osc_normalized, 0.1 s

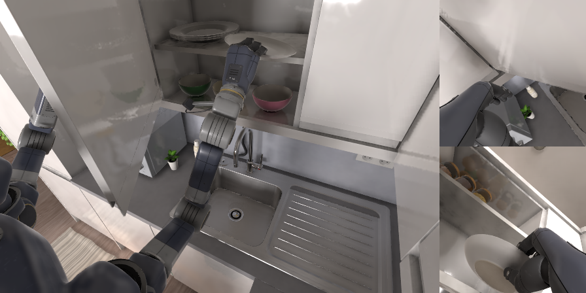R 637 -221 770, 100 1 -5, 5 0 100, 0, tips 16 39 123, 19 52 124, 5 50 123, -12 49 121, -27 54 109. L 534 227 557, 4 -6 -100, -100 2 -4, 96, tips 15 12 123, 21 -106 124, 4 -106 125, -13 -107 122, -28 -104 102. Camera 78 -449 949, 67 40 -63, 47 -88 -6

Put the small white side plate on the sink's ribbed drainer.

[-0.106, -0.012, -0.017, -0.002, 0.010, -0.015, 1.00, 0.000, 0.000, 0.000, 0.000, 0.000, 0.000, 0.000, 0.000, 0.000, 0.000, 0.000, 0.000, 0.000, 0.000, 0.000, 0.000, 0.000, 0.000, 0.000, 0.000, 0.000, -1.00, 0.000, 0.000, 0.000, 0.000, 0.000, 0.000, 0.000, 0.000, 0.000, 0.000, 0.000, 0.000, 0.000, 0.000, 0.000]
